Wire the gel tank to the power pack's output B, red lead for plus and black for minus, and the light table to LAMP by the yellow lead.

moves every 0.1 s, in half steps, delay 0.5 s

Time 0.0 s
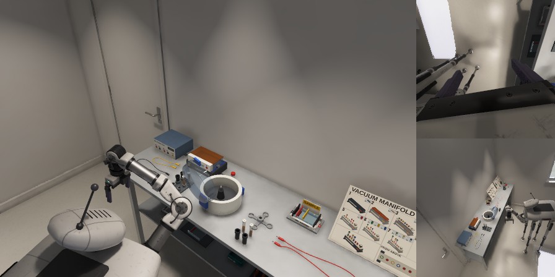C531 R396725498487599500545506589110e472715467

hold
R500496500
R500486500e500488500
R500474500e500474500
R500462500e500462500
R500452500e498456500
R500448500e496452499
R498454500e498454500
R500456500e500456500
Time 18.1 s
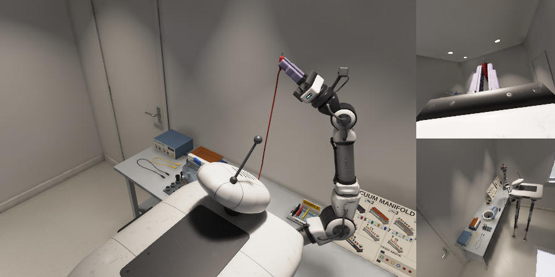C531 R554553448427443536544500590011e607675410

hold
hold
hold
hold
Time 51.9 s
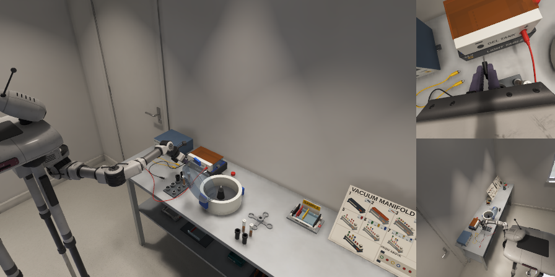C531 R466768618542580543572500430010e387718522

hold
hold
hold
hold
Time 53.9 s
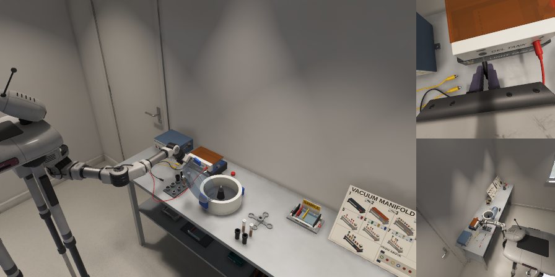C531 R471773623539580546576500435010e389722529

R514500514
hold
hold
hold
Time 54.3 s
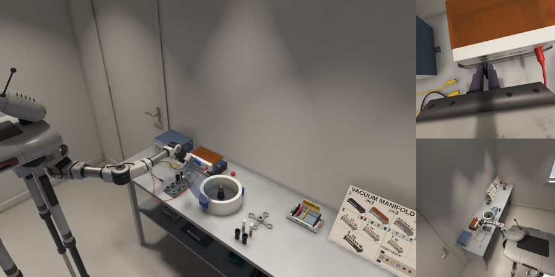C531 R473773626539580545576500435011e390723533

hold
hold
R504498503
R498498498
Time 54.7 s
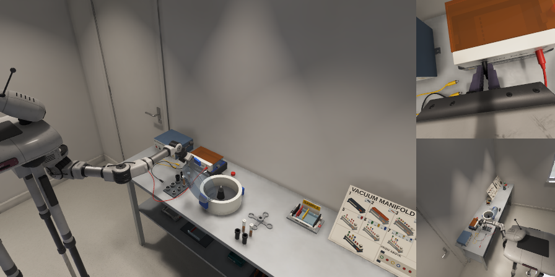C531 R474773626539581545576500435011e390723535

hold
R498498498
hold
hold
hold
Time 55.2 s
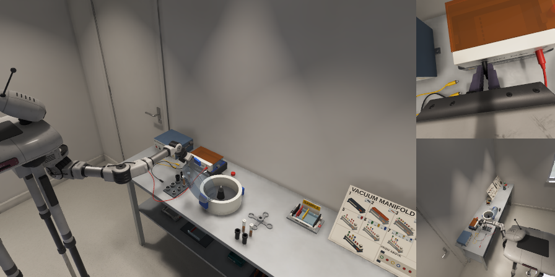C531 R474773626539580545576500435011e390723534

R500498500500500500518
hold
hold
hold
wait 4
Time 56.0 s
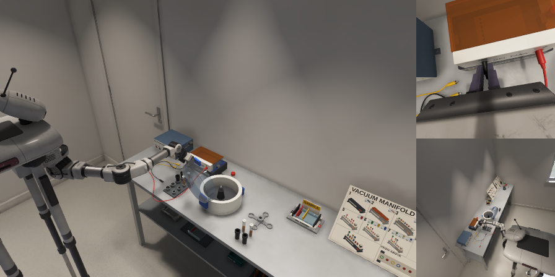C531 R474773626540580545576500435011e390723534

R491484491
R479468480500504500500
R462462472500516500500
R446470471500528500500
R439482474500538500500
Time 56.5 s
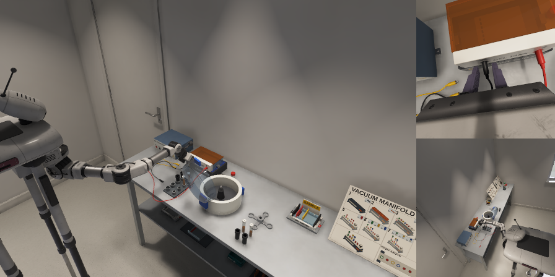C531 R474773626540580546576500435029e390723534

R440492481500542500500
R442502485502544500500
R442506485502546502500
R435508486500550502500
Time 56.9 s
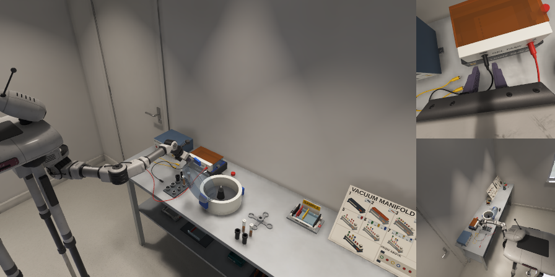C531 R468767622543580542570500429029e388718528

R431508485500554500500
R428510485500558500500
R424512482502560502500
R422514484502560502500
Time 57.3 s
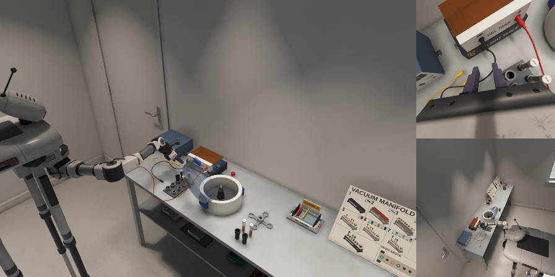C531 R455766618554580528546500411029e385709522

R424514482502560500500
R424518484500558500500
R428524485500558502500
R437530486500556502500
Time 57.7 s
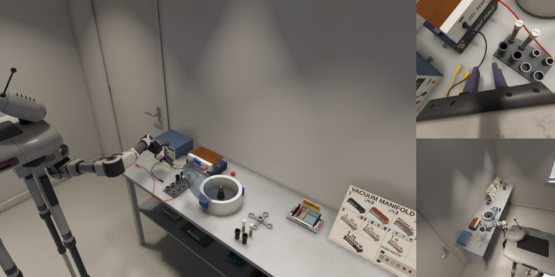C531 R441767614560580505508500400029e385704525

R449536488502550502500e507504548
R467536493502538502500e503494543
R483528495500528502500e503498533
R492518499e502502514
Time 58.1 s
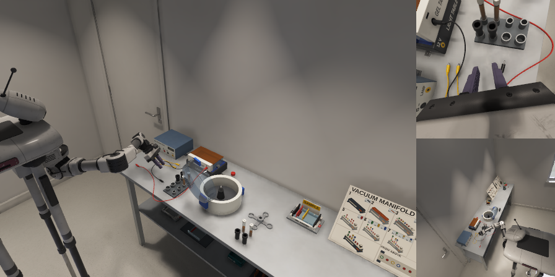C531 R425771610557580480467500406029e388704533

R498508500500504500500
hold
hold
R514512486500502502500
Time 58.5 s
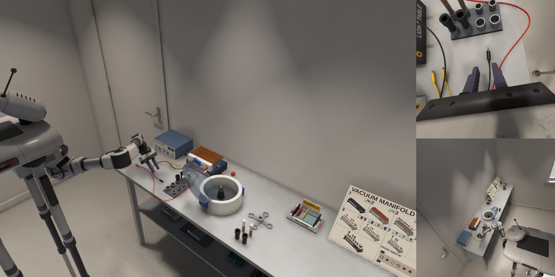C531 R416777608547581464438500421029e389705543

R529524470500504502500
R538532461500506500500
R536532463502506500500
R526532474
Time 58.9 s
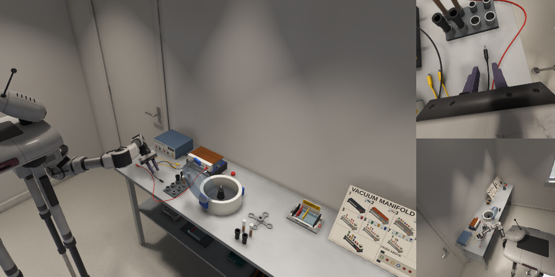C531 R415779608545581462435500424029e389706545

R515530484500502500500
R505528495
R502528498
R500518500
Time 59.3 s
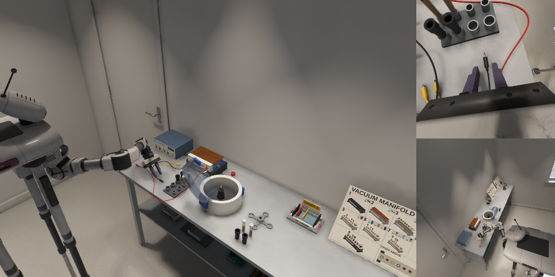C531 R421784602543581460433500426029e389708541

hold
hold
R500504500
R500502500500500500471
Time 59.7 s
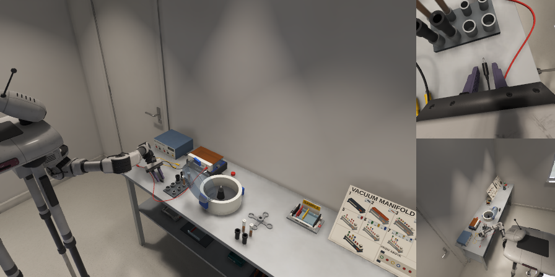C531 R424790599542581460432500427029e390711539

hold
hold
hold
hold
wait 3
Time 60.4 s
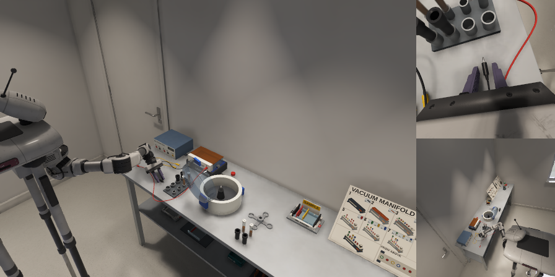C531 R424791599543581460431500427029e390712540

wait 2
R500478502
R498452502500496500500
R490420500500492500500
R482400499500486500500
R474386500500478500500
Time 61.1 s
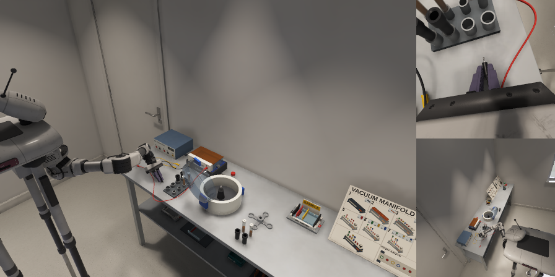C531 R424791599543581460431500427011e390712540

R466384499500472502500
R462382500500470502500
R461382502500468500500
R462384510500464500500e472464459
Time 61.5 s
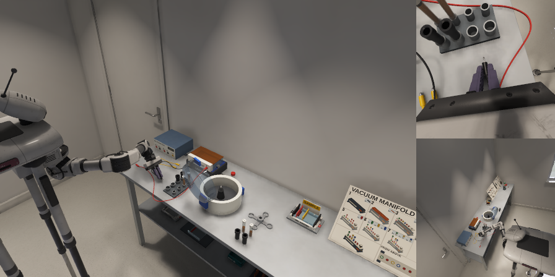C531 R423782599544581461434500425011e389706537

R464392523498458502500e487494468
R472414548498450502500e498502488
R480444576500442500500
R492492600500442500500
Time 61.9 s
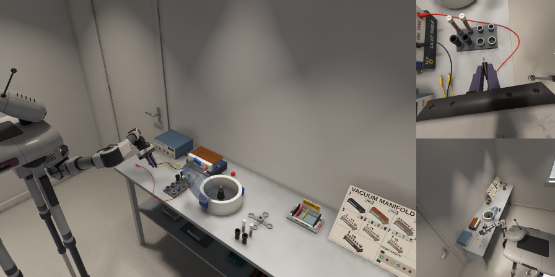C531 R416758599550581470449500414011e382691529

R507536612500444500500
R515564614500448500500
R517574608502450500500
R519582600502452500500
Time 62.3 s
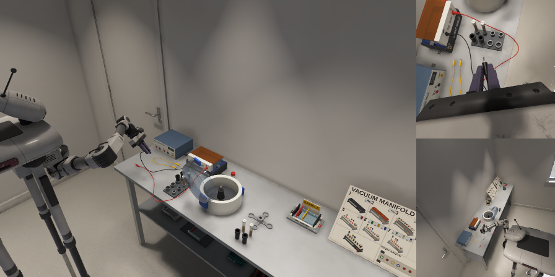C531 R409735604557581487478500403011e378687523

R522588594502452500500
R525594589500452500500
R526598581500454500500
R523596572500458498500
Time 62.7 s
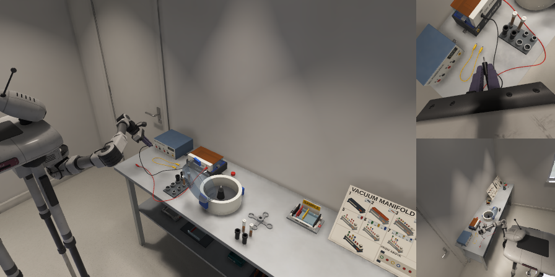C531 R410741629557581513523499403011e385695534

R520588564502462498500
R517568549502470500500
R511546532500480500500
R505526517500490500500
